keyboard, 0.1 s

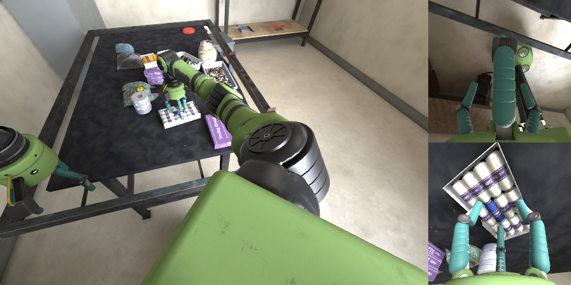R -160 538 600, 0 100 0, 43 0 -90, 68. L -332 375 157, 0 100 0, 51 0 86, 102. Camera 574, 0 79 61, 100 0 0

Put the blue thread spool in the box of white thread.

R> r1 x1 L> r1
